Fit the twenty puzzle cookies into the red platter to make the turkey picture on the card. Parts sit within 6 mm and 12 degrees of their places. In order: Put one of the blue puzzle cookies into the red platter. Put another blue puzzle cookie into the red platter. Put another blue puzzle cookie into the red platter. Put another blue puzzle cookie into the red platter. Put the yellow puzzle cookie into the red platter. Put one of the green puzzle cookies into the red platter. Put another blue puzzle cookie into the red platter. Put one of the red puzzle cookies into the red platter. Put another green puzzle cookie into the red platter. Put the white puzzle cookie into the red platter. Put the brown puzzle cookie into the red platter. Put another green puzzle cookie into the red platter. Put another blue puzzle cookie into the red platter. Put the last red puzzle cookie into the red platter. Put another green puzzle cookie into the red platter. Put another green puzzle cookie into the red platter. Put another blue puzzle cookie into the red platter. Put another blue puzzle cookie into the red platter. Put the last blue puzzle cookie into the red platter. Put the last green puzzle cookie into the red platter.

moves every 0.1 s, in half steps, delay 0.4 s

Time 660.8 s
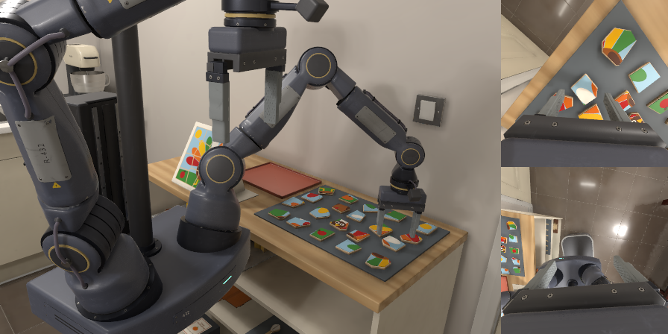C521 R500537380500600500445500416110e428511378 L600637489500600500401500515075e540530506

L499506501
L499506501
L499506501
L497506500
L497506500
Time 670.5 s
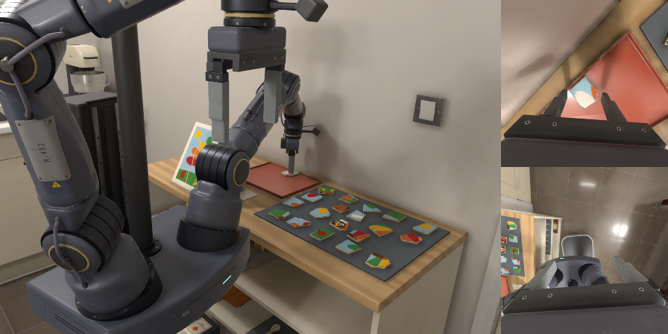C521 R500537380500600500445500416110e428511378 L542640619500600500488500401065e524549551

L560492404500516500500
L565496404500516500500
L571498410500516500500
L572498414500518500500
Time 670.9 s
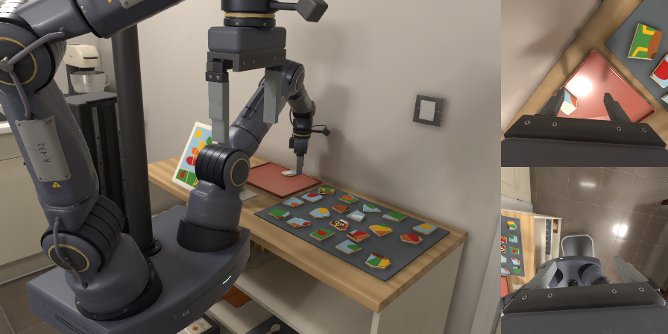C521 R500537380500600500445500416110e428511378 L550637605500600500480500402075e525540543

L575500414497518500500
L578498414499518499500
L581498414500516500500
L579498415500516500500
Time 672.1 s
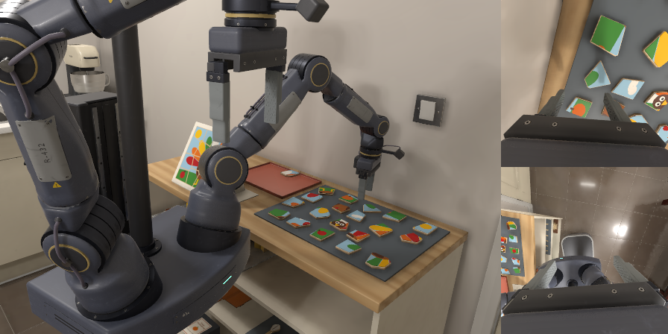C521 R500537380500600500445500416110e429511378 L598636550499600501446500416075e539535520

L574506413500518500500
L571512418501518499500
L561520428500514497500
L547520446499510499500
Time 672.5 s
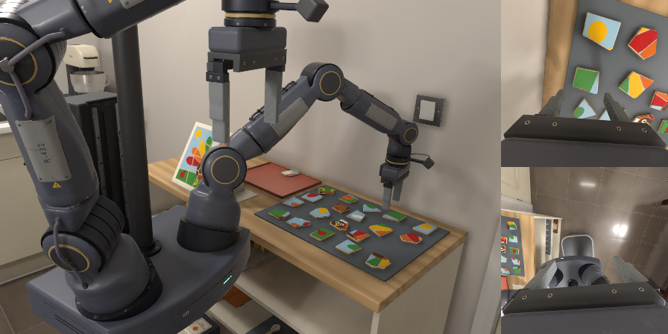C521 R500537380500600500445500416110e428511378 L613636532499600500436500423075e546539514

L529518464
L518512479500504500500
L506504491
hold
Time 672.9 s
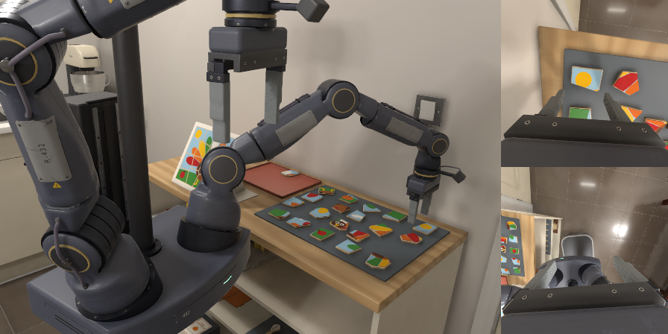C521 R500537380500600500445500416110e428511378 L627640516500600500428500431075e555549506

hold
hold
hold
L499508499
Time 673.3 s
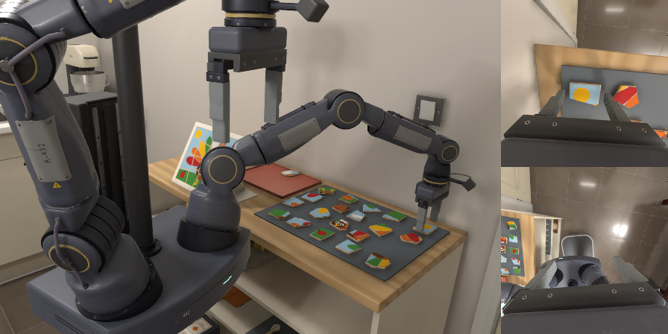C521 R500537380500600500445500416110e428511378 L631642512499600500426500433075e559555504

L499514499500502497483
L496512499
L497502500500500500500
L497498500
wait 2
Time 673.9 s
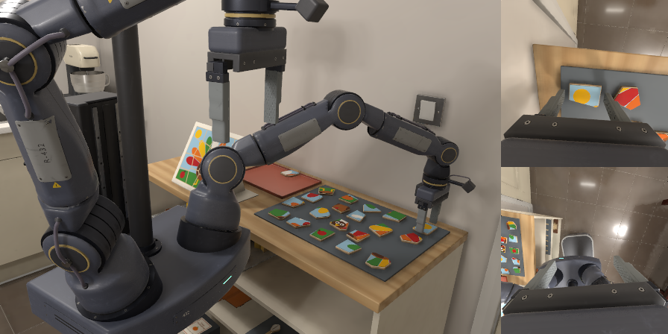C521 R500537380500600500445500416110e428511378 L631644512500600500426500433075e559555504

L497498500500500500495
hold
hold
L499486499
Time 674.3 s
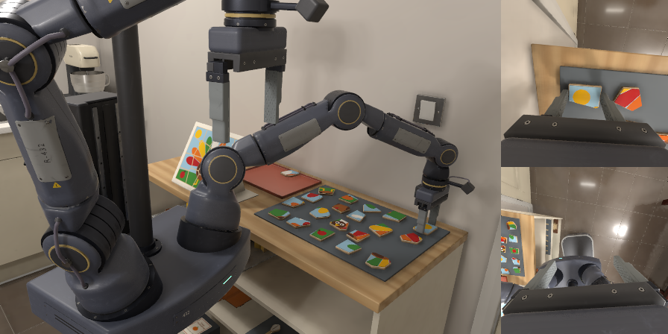C521 R500537380500600500445500416110e428511378 L631644512500600500426500433061e559555504

L497474500
L490470507500496500500
L478476517500494500500
L465476533500488500500
L453472546500482500500
L439476560500478500500
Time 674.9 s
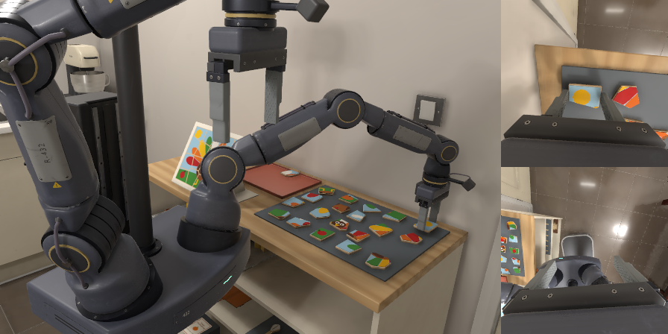C521 R500537380500600500445500416110e428511378 L631641512500600500426500433061e558554504

L427482575500474500500
L425488580500470500500
L425494580500470500500
L425498583500470500500
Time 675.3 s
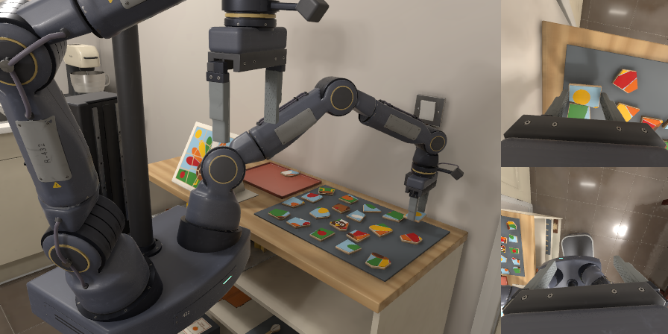C521 R500537380500600500445500416110e428511378 L623637520500600500433500426061e554547507

L426498584500470500500
L425496586500470500500e471480522
L426496584500470500500
L428498583501470501500
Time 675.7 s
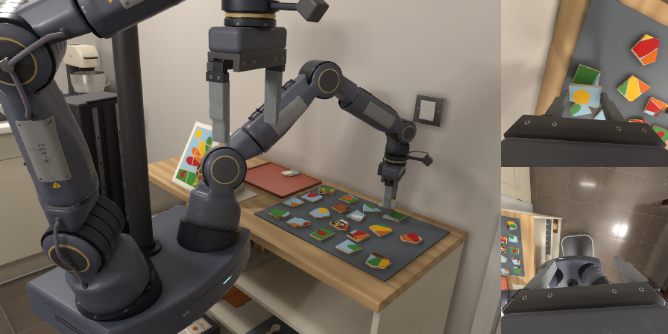C521 R500537380500600500445500416110e428511378 L608635536500600500450500413061e545538513

L426498584501470501500
L425498583500472500500
L425498580500472500500
L420498582500470500500
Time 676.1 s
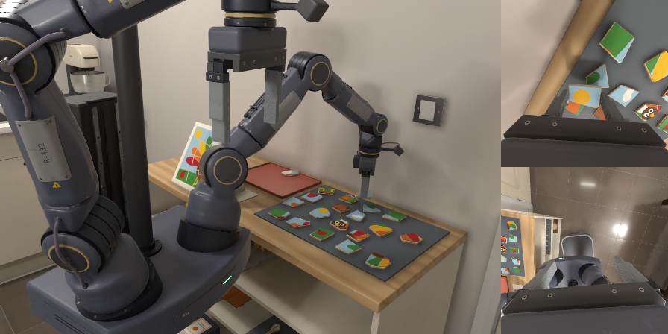C521 R500537380500600500445500416110e428511378 L593635554500600500470500404061e538533519

L420498579500470500500
L420498576501470499500
L418496576501470499500
L418496579500470500500
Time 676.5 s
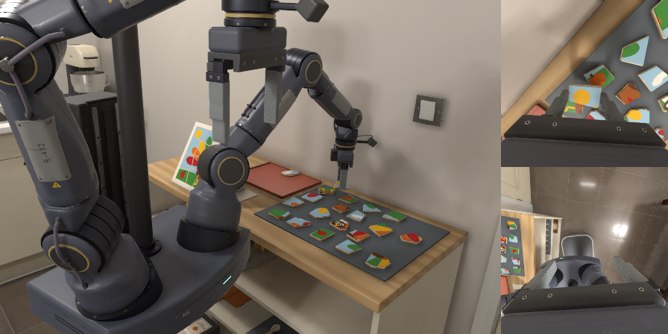C521 R500537380500600500445500416110e428511378 L578635572500600500491500400061e533532524

L419496580500470500500
L422500580501470501500
L423498579501472501500
L426498584500470500500
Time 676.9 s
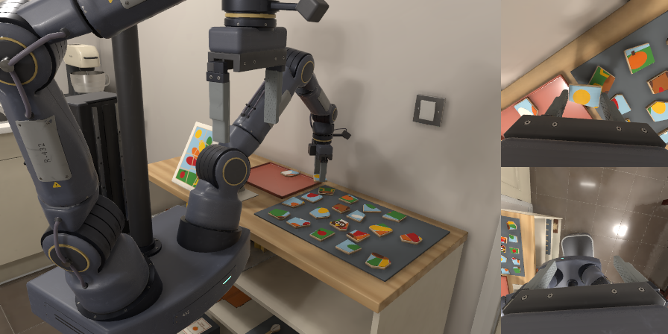C521 R500537380500600500445500416110e429511378 L561635588500600500513500401061e529533530

L432498584501470499500
L435500590501470499500
L439500591500472500500
L443508593500472500500
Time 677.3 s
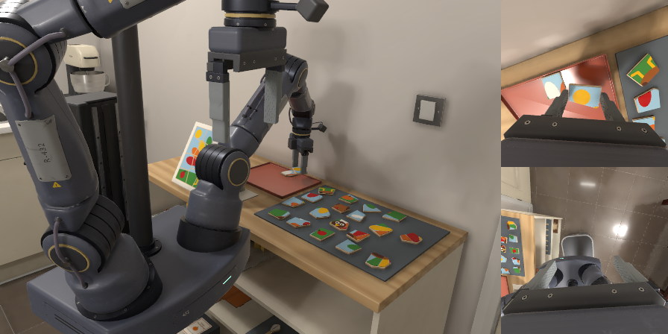C521 R500537380500600500445500416110e429511378 L546635605500600500534500406061e527537538

L446514593501472501500
L456522577501476499500
L467524560501482499500
L479518538501490499500
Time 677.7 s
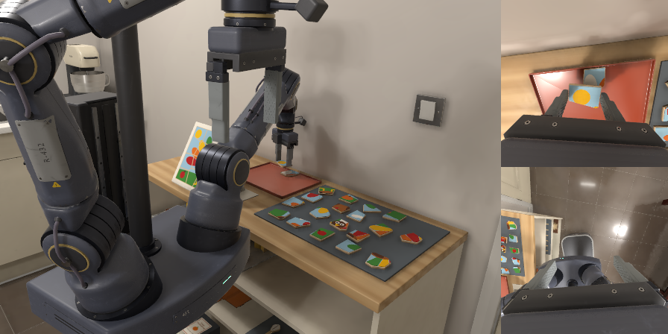C521 R500537380500600500445500416110e428511378 L533635624500600500553500415061e523547550

L488510524501494501500
L494504511
L499500501500498500500
hold
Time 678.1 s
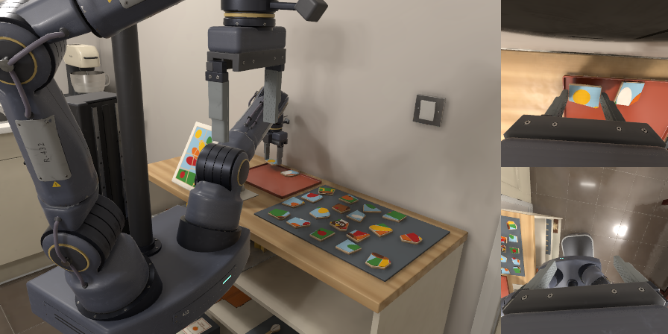C521 R500537380500600500445500416110e428511378 L524640639500600500566500425061e516563562

hold
hold
hold
hold
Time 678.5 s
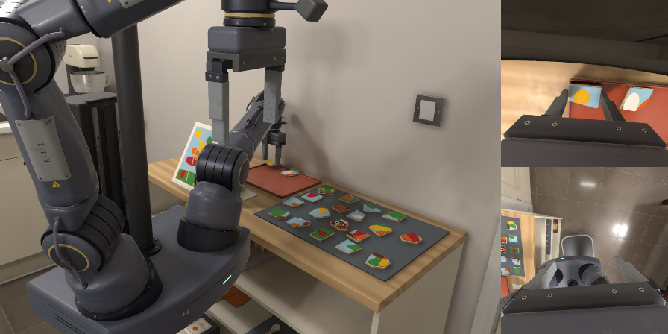C521 R500537380500600500445500416110e428511378 L523641641500600500567500426061e514568565

L500498497
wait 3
L499502499
L499506499
L500510497500502500500
L500512497
L499508499
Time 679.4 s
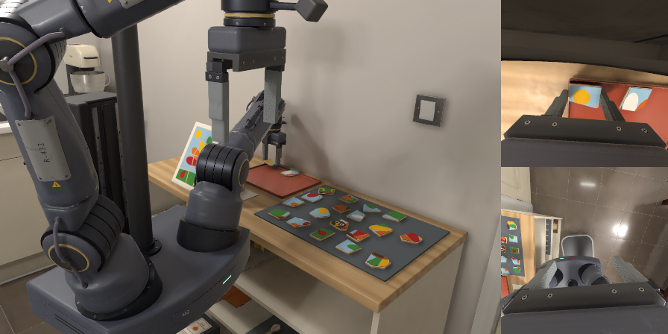C521 R500537380500600500445500416110e428511378 L524641641500600500567500426061e514568565

L499504499501500499510
L499500499501500499506
hold
hold
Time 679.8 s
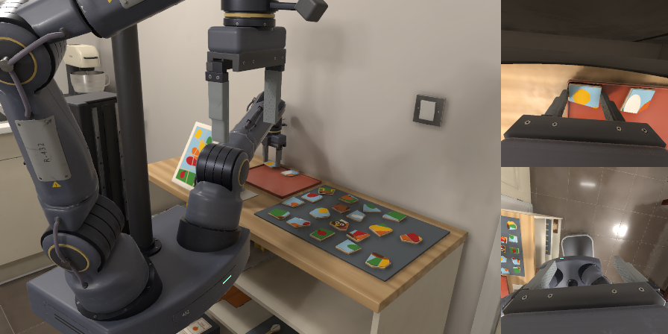C521 R500537380500600500445500416110e428511378 L524644641500600500567500425061e515569565

hold
hold
hold
hold
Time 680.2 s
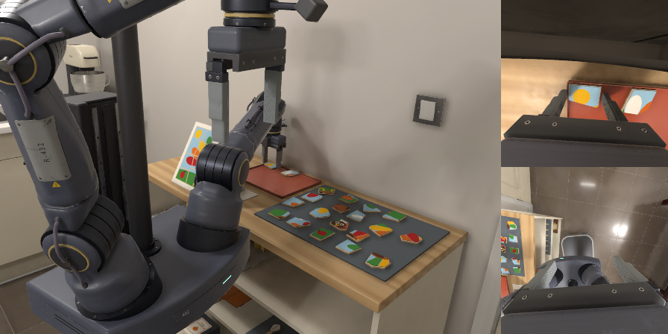C521 R500537380500600500445500416110e428511378 L524644641500600500567500425067e515569565

L499486499
L499476496500500500497
L500474486
L502480472
L505480452
L509478433500498500500
L512478411
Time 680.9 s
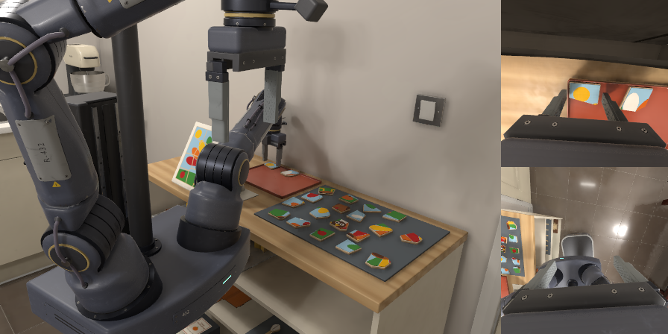C521 R500537380500600500445500416110e428511378 L524641640500600500567500425067e515567564

L513484395
L513492387
L514496382
L513498387
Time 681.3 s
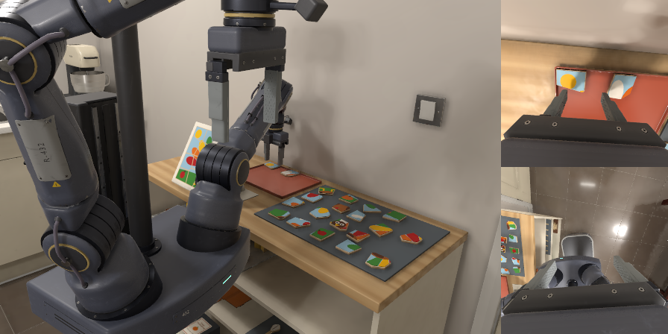C521 R500537380500600500445500416110e428511378 L526638630500600501567500426064e519555557

L513500387499498501500
L514500385
L514498388
L514498388
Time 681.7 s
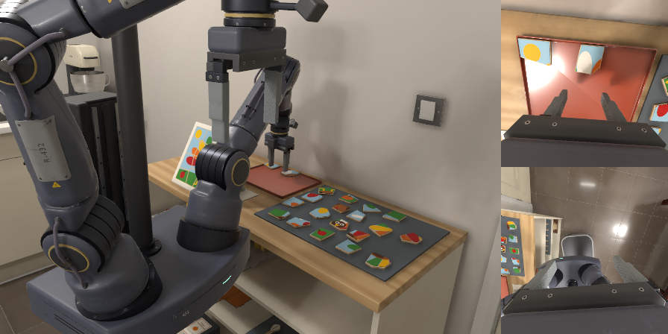C521 R500537380500600500445500416110e428511378 L529636607500600501567501426064e522537542

L513500387
L513508387497498500500
L514514391
L511520408
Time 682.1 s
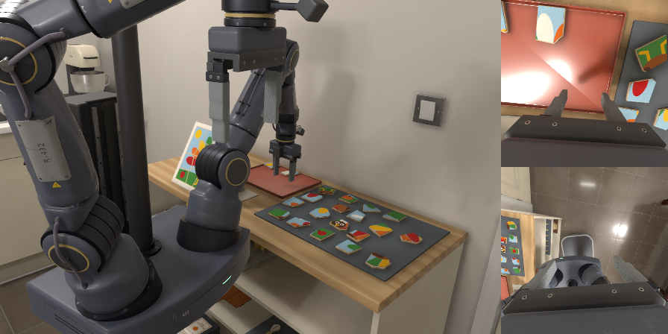C521 R500537380500600500445500416110e429511378 L532636580500600501568501427064e517523526

L509520431
L505518452
L502512472
L500504489
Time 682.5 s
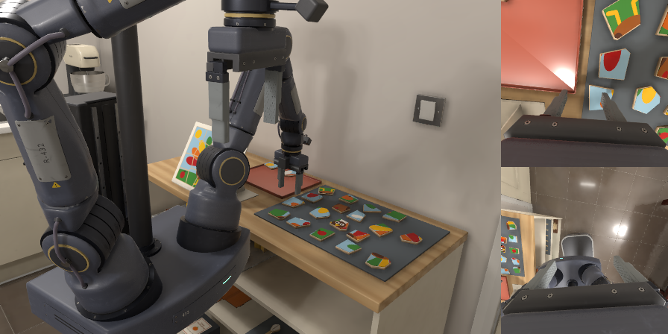C521 R500537380500600500445500416110e429511378 L535638560500600500569500427064e513518519

L499500496
hold
hold
hold
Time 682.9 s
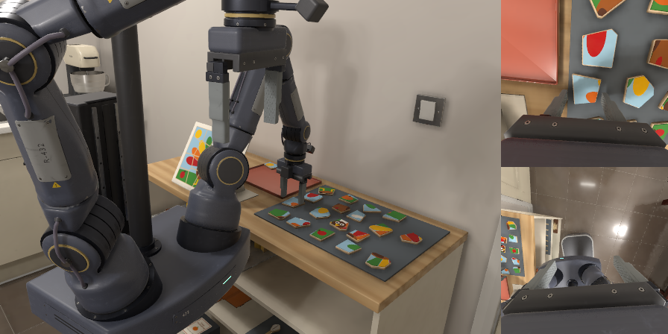C521 R500537380500600500445500416110e429511378 L536642551500600500569500427064e512517518

hold
L496500501
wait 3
L499508499
L499516499501500499483
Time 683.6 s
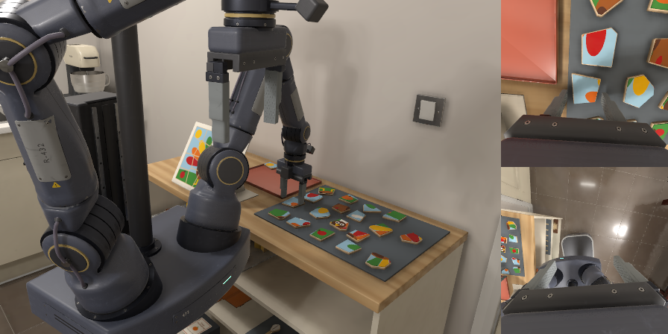C521 R500537380500600500445500416110e429511378 L536642551500600500569500427064e512517518

L499514499
hold
hold
hold
hold
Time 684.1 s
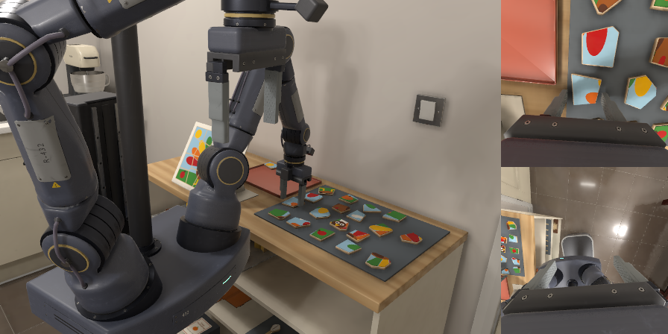C521 R500537380500600500445500416110e429511378 L536644551500600500569500427064e514518518

L500498500500500500495
hold
hold
hold
L497486500
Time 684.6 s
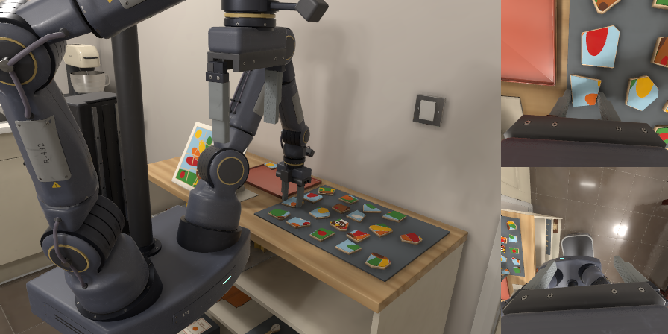C521 R500537380500600500445500416110e429511378 L536644551500600500569500427051e514518519

L497474500
L496472510
L493480524
L491480544500498500500
L488476561
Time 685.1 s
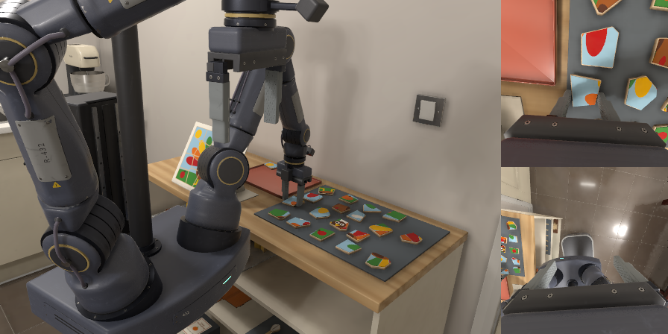C521 R500537380500600500445500416110e429511378 L536643551500600500569500427050e514518518

L484476582500498500500
L481480596500498500500
L479490602
L475496606
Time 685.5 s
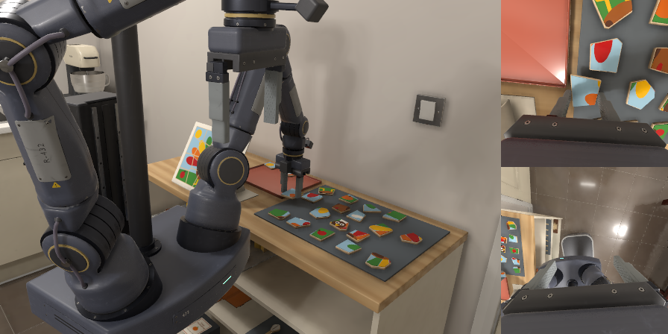C521 R500537380500600500445500416110e429511378 L535638558500600500569500428050e511516518

L472498604
L469498601501502499500
L463498601500506500500
L460500598501508501500
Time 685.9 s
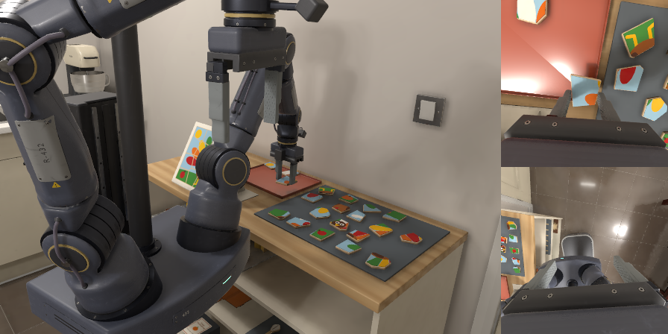C521 R500537380500600500445500416110e429511378 L532635578500600500570500428050e516520523

L456500600503510500500
L457500595501510499500
L456506597500510500500
L459516594500510500500
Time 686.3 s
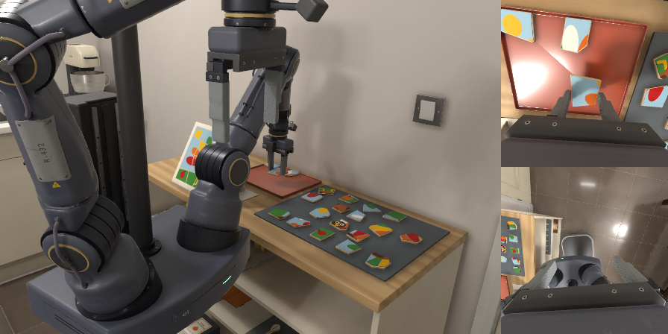C521 R500537380500600500445500416110e429511378 L525635599500600499568500426050e520530534

L466524578501508499500
L473522560503506500500
L484516540
L490510521
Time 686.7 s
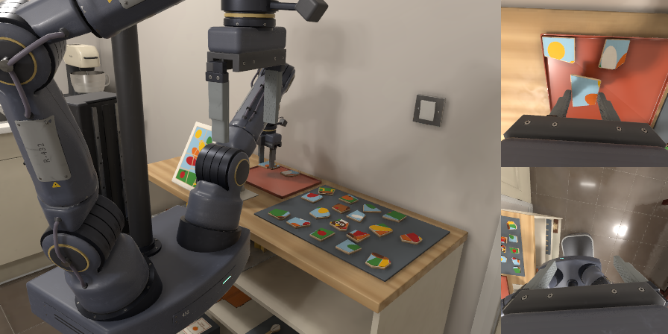C521 R500537380500600500445500416110e429511378 L517636620500600499562500422050e519541548

L493504510
L497500503
hold
hold
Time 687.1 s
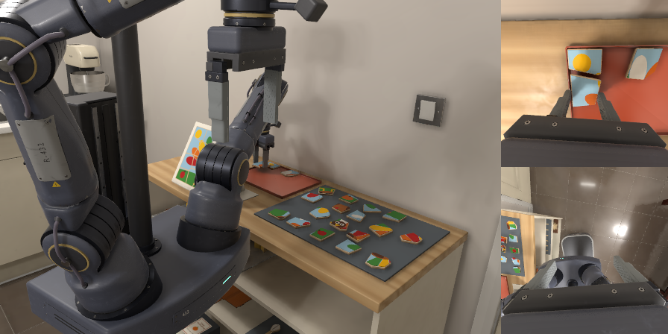C521 R500537380500600500445500416110e428511378 L512641631500600500559500420050e515553558

hold
hold
hold
L500496497
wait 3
L500502497499502499500
L501506496
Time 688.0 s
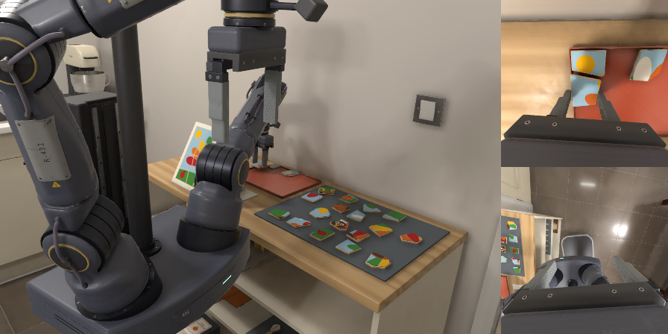C521 R500537380500600500445500416110e428511378 L511641632500600500560500420050e515554559

L500510497
L500512497
L499508499
L499504499500500500510
L499500499500500500506
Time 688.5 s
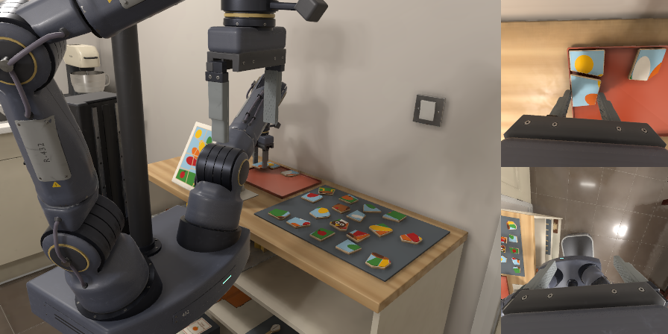C521 R500537380500600500445500416110e428511378 L512642632500600500559500419050e515555559

hold
hold
hold
hold
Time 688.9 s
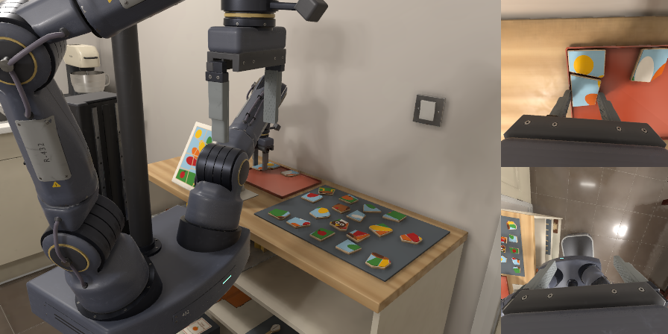C521 R500537380500600500445500416110e428511378 L512644632500600500559500419050e515556559

hold
hold
hold
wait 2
L499486499
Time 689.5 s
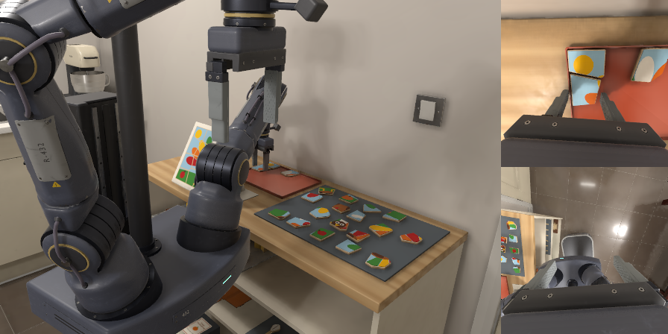C521 R500537380500600500445500416110e428511378 L512644632500600499559500419060e515556559

L500476497501500499513
L506474489
L514480474
L525480457500498500500
L533478440501494501500
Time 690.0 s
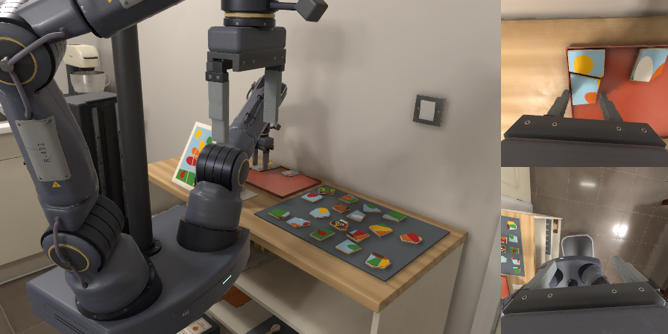C521 R500537380500600500445500416110e428511378 L512643632500600499559500419056e515555559

L547480420500492500500
L555486406500492500500
L559492402499494501500
L559496399499494501500
